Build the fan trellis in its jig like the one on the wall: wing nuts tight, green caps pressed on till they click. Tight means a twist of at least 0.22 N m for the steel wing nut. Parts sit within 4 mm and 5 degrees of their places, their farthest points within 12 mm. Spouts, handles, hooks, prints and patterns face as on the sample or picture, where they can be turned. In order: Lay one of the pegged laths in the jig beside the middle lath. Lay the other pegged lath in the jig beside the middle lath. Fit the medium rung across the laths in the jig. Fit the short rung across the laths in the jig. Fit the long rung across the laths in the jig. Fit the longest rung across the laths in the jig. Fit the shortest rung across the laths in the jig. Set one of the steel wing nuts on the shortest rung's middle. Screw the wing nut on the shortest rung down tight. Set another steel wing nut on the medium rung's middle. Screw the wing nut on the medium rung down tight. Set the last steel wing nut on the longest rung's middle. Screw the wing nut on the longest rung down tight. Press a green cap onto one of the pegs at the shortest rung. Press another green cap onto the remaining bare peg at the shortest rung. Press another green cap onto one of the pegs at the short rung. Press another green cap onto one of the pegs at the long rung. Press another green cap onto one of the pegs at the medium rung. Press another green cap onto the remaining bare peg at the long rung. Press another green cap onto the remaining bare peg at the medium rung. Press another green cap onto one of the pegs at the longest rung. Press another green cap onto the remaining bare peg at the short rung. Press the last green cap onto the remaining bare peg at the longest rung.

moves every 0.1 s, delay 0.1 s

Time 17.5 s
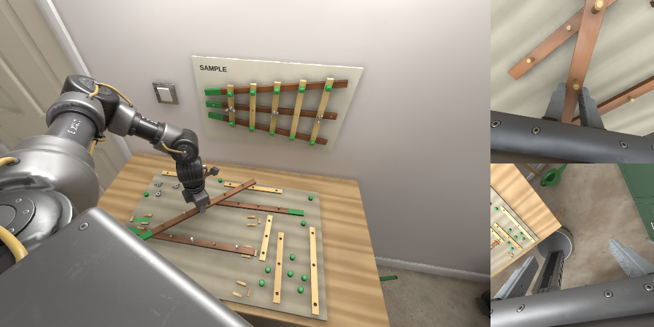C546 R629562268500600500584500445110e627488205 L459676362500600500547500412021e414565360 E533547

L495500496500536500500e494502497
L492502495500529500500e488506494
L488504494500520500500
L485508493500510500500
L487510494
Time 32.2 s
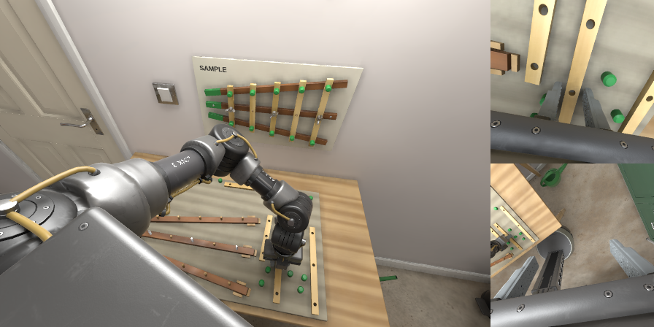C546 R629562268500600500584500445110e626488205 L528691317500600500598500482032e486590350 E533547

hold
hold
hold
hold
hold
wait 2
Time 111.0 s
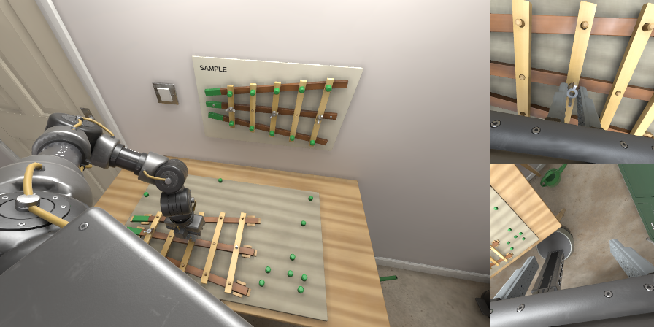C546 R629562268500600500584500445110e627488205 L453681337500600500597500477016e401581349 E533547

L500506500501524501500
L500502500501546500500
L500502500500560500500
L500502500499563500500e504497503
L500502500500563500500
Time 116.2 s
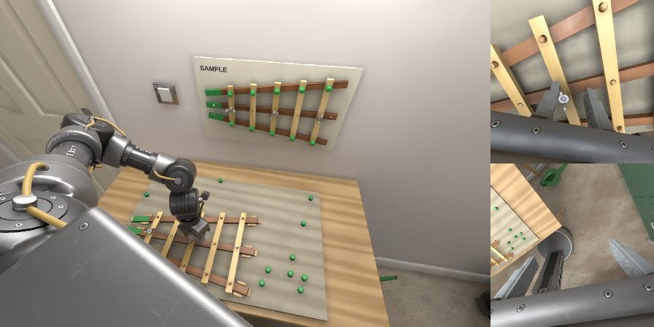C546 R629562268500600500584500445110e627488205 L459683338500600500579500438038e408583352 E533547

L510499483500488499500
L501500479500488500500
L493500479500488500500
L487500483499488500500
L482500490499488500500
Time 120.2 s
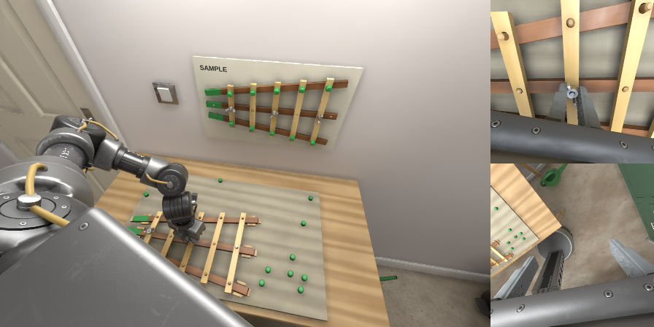C546 R629562268500600500584500445110e627488205 L453685337500600500586500449016e402582350 E533547

L500499499500557500500
L500499500500538500500
L500499500500517500500
hold
hold
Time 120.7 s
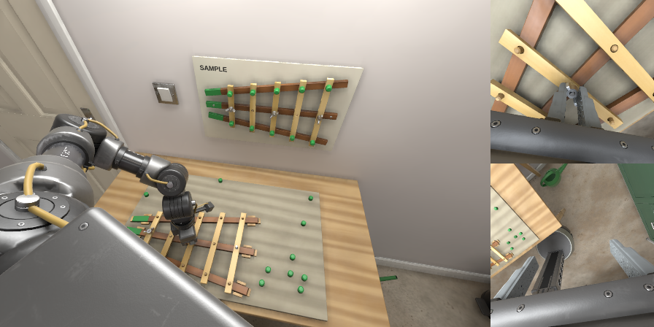C546 R629562268500600500584500445110e627488205 L453685337500600500531500405017e403582350 E533547

hold
hold
hold
hold
L500499500500502500525
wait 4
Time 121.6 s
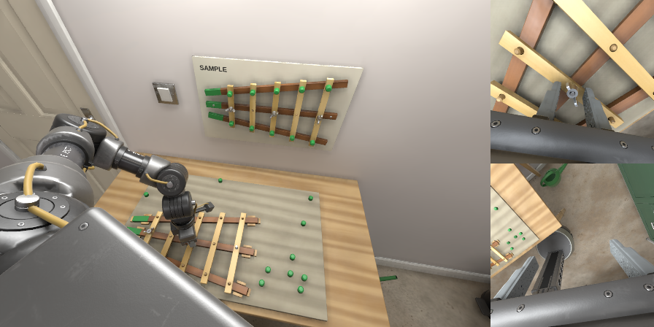C546 R629562268500600500584500445110e627488205 L453685337500600500529500404035e402582350 E533547

hold
L500496500
L500489500
L498481504500500500489e497486503
L495475510
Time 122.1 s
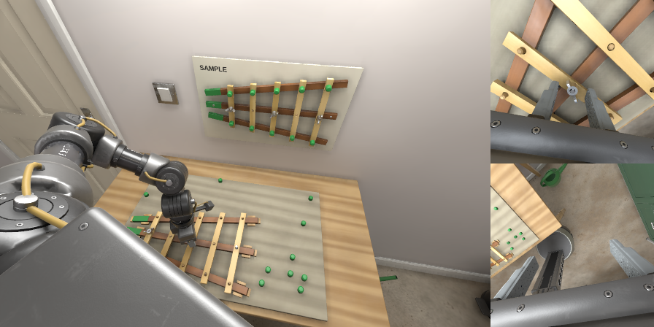C546 R629562268500600500584500445110e627488205 L453683337500600500528500404042e402581350 E533547

L489478524500498500500
L481488541500495500500
L475497554500493500500
L473500559500491500500
L474500559500490500500
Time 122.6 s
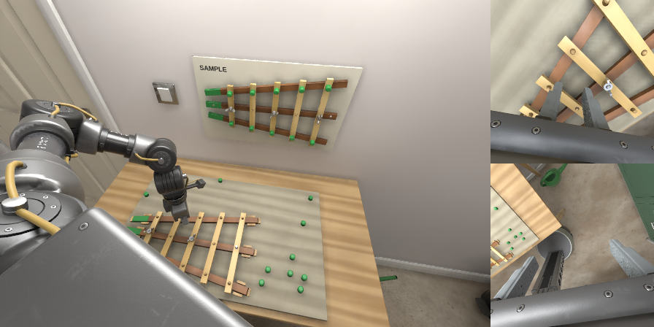C546 R629562268500600500584500445110e626488205 L446675352500600500534500406031e395572349 E533547

L474499559500489500500
L474499558501489500500
L474500558501489500500
L475502556501491500500
L476506551500492501500e522505512
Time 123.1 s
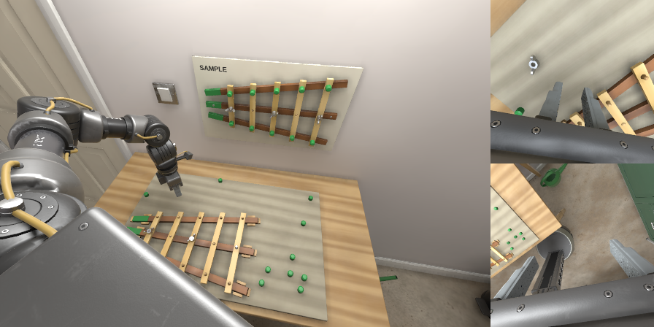C546 R629562268500600500584500445110e626488205 L433675381500600500550500414031e395570349 E533547

L482511539500494501500e523507511
L489514525
L495511511501499501500
L498505503
L499501500
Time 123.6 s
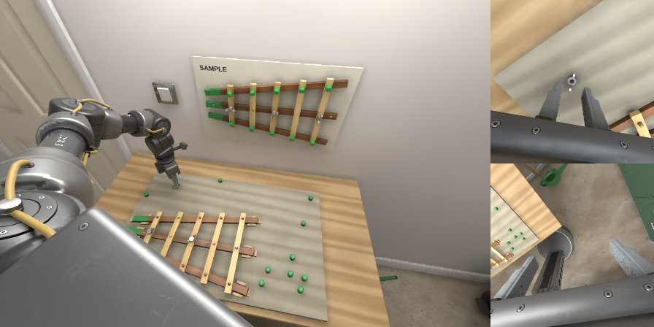C546 R629562268500600500584500445110e626488205 L426680398500600500558500418031e405574354 E533547

hold
hold
hold
hold
L500500500
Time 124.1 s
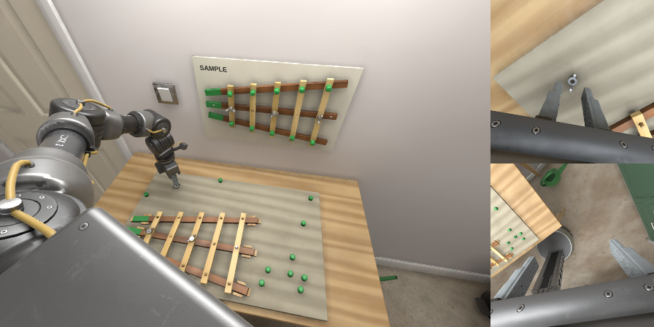C546 R629562268500600500584500445110e627488205 L426680399500600500558500418031e405574354 E533547

L500501500
hold
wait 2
L500505499
L500511499
L500517499
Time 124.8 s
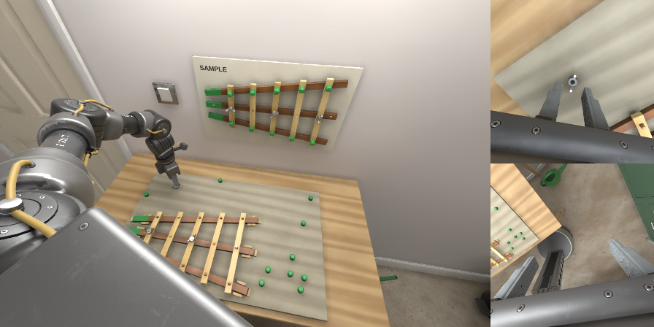C546 R629562268500600500584500445110e627488205 L426681399500600500558500418031e406574354 E533547

L501520500500501499500
L500518500
L500513500
L500507500
hold
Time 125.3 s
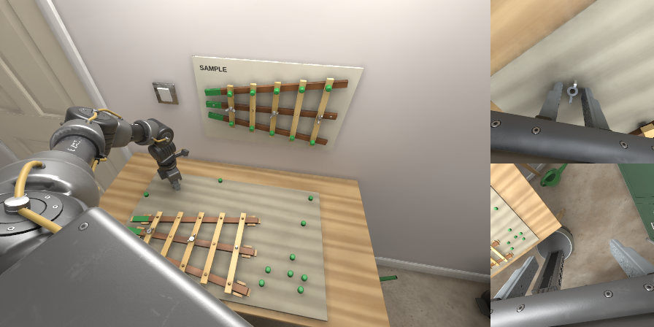C546 R629562268500600500584500445110e627488205 L426689399500600500557500418031e410580354 E533547

hold
L500500500500500500469
L500500500
hold
hold
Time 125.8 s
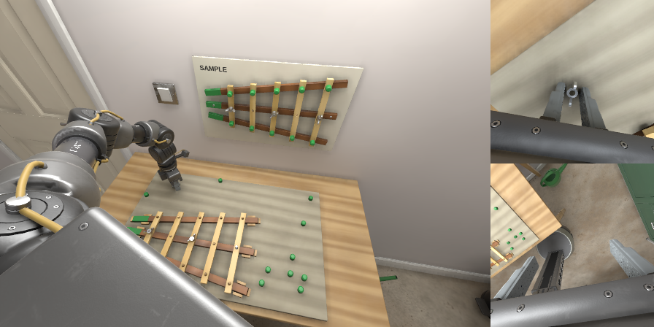C546 R629562268500600500584500445110e627488205 L426690399500600500557500418018e410581354 E533547

hold
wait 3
L500492500
L500483500
L501472499
L505467494
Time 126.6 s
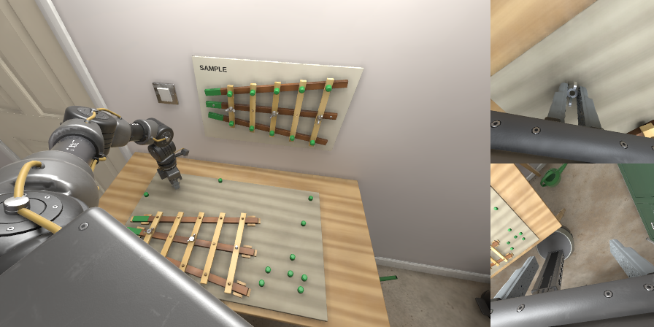C546 R629562268500600500584500445110e627488205 L426687399500600500557500418016e408578354 E533547

L517470482500499500500
L530479469500498500500
L541490458500497500500
L547496454500497500500
L548500452499496500500
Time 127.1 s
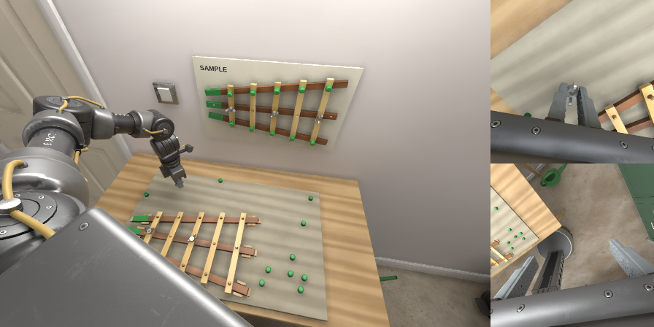C546 R629562268500600500584500445110e627488205 L436675388500600501559501419016e401571352 E533547

L548501451499495500500e515506507
L548501450499495500500
L548500451499495500500
L548500451499494500500
L548500451500494500500
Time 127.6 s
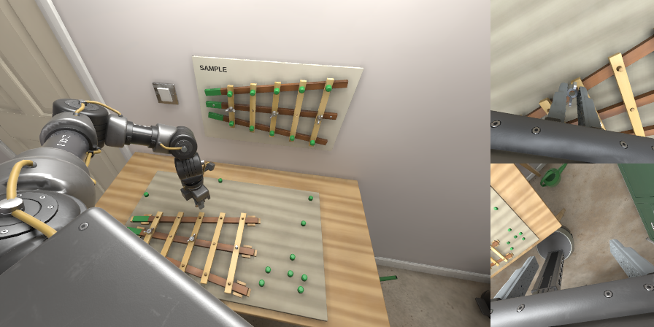C546 R629562268500600500584500445110e627488205 L460675363500600500565500424016e408575355 E533547

L548500451500495500500
L547501452500495500500e551517510
L545501454499496500500e558509511
L541500458499497500500e560502510
L530499469500498500500e549498507
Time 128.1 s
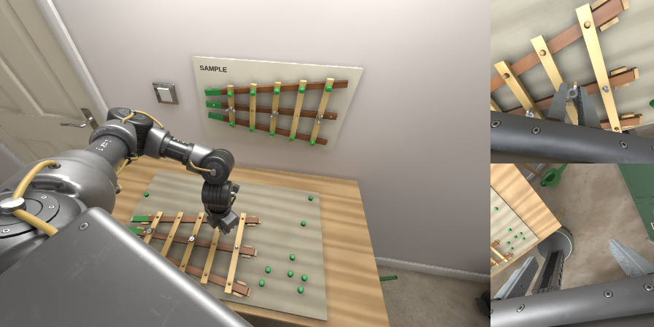C546 R629562268500600500584500445110e627488205 L481676341500600501571500430016e432584360 E533547

L520499480500498500500e534498503
L509500491
L502500497
hold
hold
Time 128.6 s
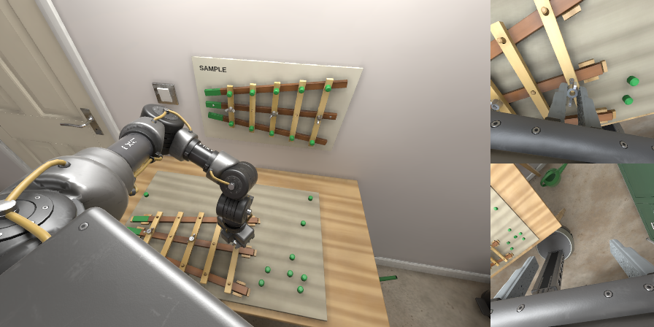C546 R629562268500600500584500445110e626488205 L493676330500600500573500432016e446583362 E533547

hold
L501506500
L500512500
L499516500
L499517500
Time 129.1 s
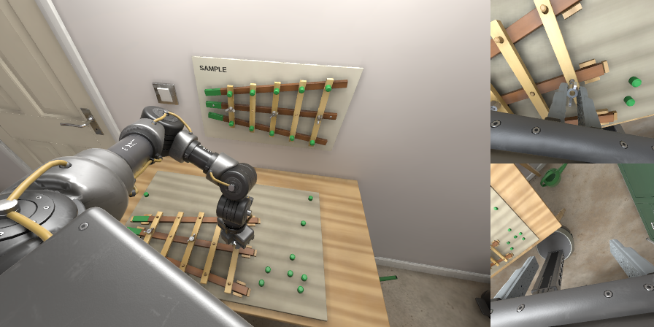C546 R629562268500600500584500445110e626488205 L492678329500600500573500432016e446585361 E533547

L500515500
L500511500500504500500
L500506500500524500500
L500502500500547500500
L500502500500560500500
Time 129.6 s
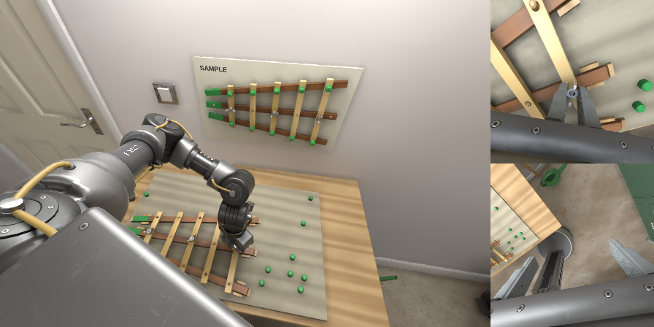C546 R629562268500600500584500445110e627488205 L493684330500600500565500424016e446588360 E533547

L500502500500562500500e507493503
L500502500500563500500
L500502500500563500500
L500502500500564500500
L500502500500560500500e508492503
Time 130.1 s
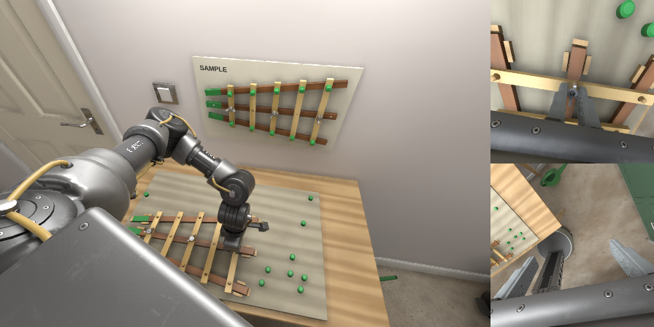C546 R629562268500600500584500445110e627488205 L493684330500600500466500406016e449585361 E533547

L500502500500540500500
L500502500500517500500
hold
hold
L500502500500500500521
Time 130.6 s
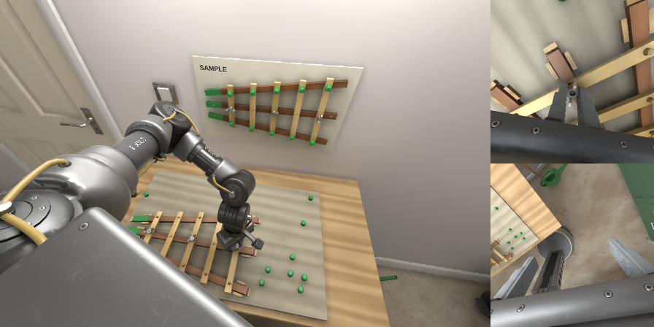C546 R629562268500600500584500445110e626488205 L493684330500600500421500439016e451582362 E533547

hold
hold
hold
hold
hold
L500499498
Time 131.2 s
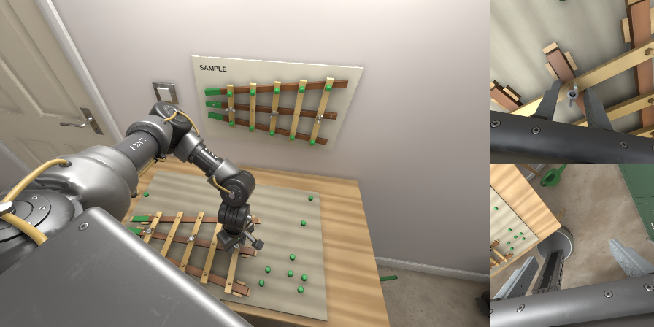C546 R629562268500600500584500445110e626488205 L493684329500600500421500439037e451582362 E533547

L502498489500496500500
L504497480500491500500
L501497477500488500500
L496496480500488500500
L488497487500488500500
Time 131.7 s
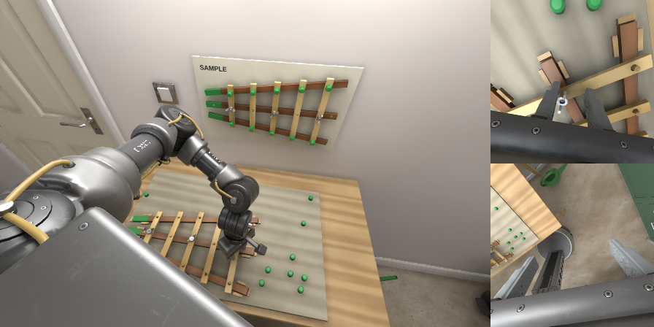C546 R629562268500600500584500445110e626488205 L493683323500600500427500431037e454584361 E533547

L482498492500488500500
L479500501500488500500
L479500509500487500500
L485500516500487500500
L493500519500488500500
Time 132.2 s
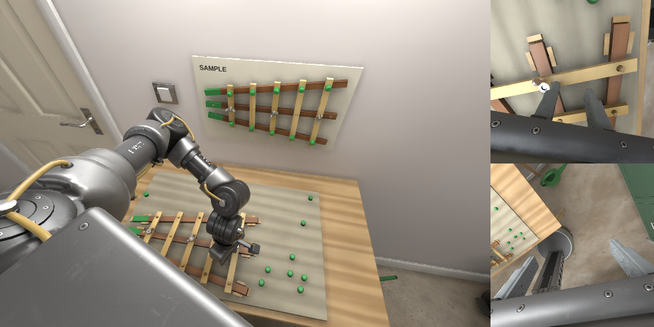C546 R629562268500600500584500445110e626488205 L486682321500600500443501418037e447585361 E533547

L504500519500488500500
L512500515500488500500
L520500509500488500500
L525500503500488500500
L526500496500487500500
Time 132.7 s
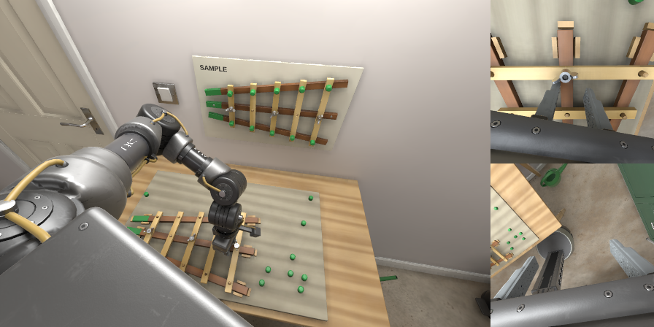C546 R629562268500600500584500445110e627488205 L487682328500600500460500408037e445583362 E533547

L524499488500488499500
L518499482500488500500
L508500480500488500500
L498500481500488500500e508505497
L489500483500488500500e499505498
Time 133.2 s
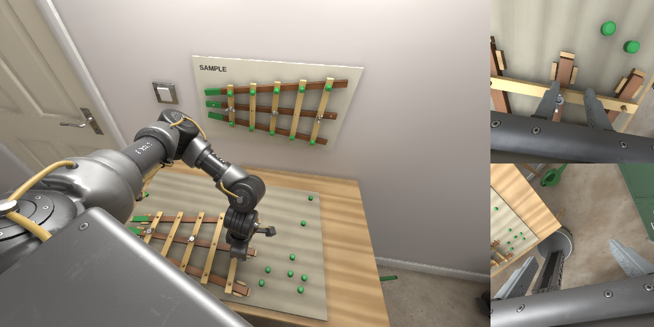C546 R629562268500600500584500445110e626488205 L497682323500600500483500401038e456586360 E533547

L481500489500488500500e489502500
L478500497500488500500
L479500505500488500500
L483500512500488500500
L492500517500488500500
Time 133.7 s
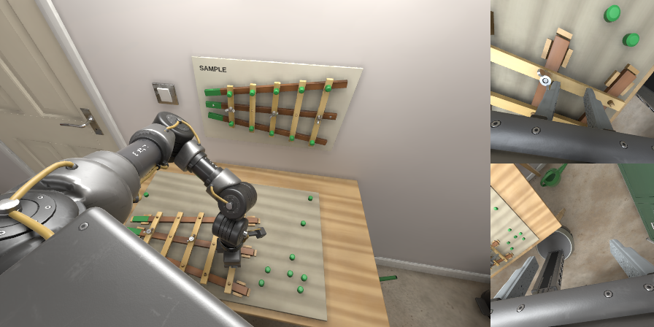C546 R629562268500600500584500445110e626488205 L491683319500600500502500400037e451588360 E533547

L501500520500488500500
L511500519500487500500
L518500517500487500500
L525500510500488500500
L527500504501488500500
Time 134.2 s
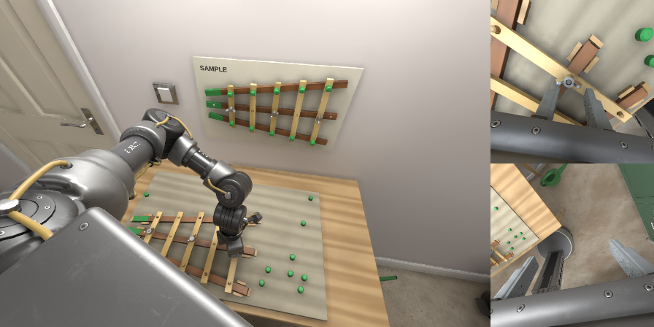C546 R629562268500600500584500445110e627488205 L491683328500600500525500403037e447586361 E533547

L524500494500488500500
L518499488500488500500
L509499483500488499500
L500500480500488499500
L490500481500488500500
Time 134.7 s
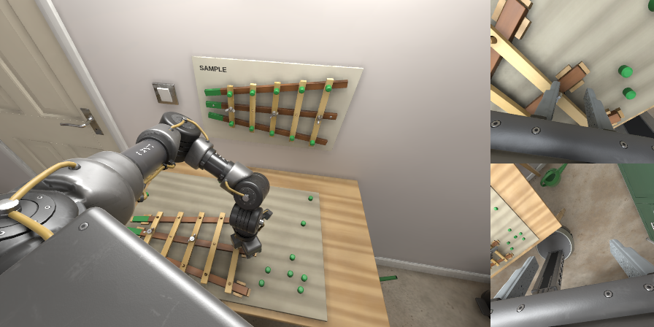C546 R629562268500600500584500445110e626488205 L501683325500600500545500411038e457588359 E533547

L484500485500488500500
L480500492500488500500
L479500500500488500500
L483500510500488500500
L489500517500488500500
